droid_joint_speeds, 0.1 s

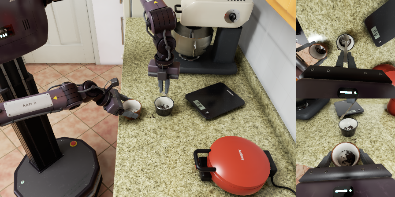R joints 51 10 -93 87 -12 -34 -115, 452 227 35, 43 66 -62, 84 -54 0, 83. L joints 103 48 -114 86 -74 6 63, 546 314 132, 5 2 -100, 89 44 6, 11. Torso joints 830. Camera 962 -299 762, -46 57 -68, 77 64 2

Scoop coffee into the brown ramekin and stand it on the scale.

[0.00, 0.00, 0.01, 0.01, -0.01, -0.01, 0.00, 0.36, 0.06, -0.69, -0.32, -0.40, -0.02, 0.30, 0.64, 1.00, -0.004]
